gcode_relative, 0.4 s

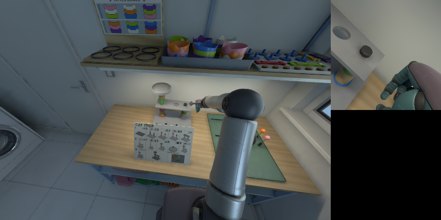R 702 -21 242, 10 -2 -100, 99 12 10, 1, tips 15 34 124, 16 58 124, 6 44 74, -10 40 65, -21 39 59. Base. Camera 25 163 862, 72 8 -69, 11 -99 0

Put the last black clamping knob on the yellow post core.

G91 G1 X6.4 Y-75.9 Z-54.9 A-3.2 B21.6 C-3.2 S4.9
